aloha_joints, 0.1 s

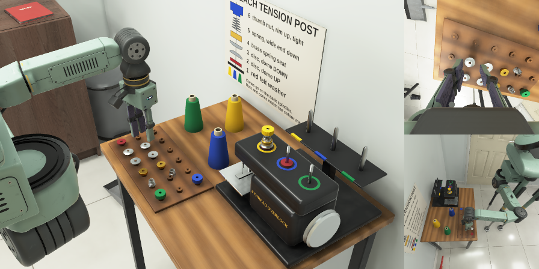R joints -103 93 84 107 85 95 160, 542 362 60, 0 -1 -100, 26 -96 1, 36. Torso joints 579. Base. Camera 220 -506 715, 40 70 -59, 85 -52 -3
[-1.792, 1.627, 1.468, 1.869, 1.481, 1.651, 2.791, 0.30, 0.579, 0.000, 0.000, 0.000]

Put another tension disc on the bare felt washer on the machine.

[-1.799, 1.612, 1.494, 1.877, 1.513, 1.629, 2.769, 0.30, 0.579, 0.000, 0.000, 0.000]
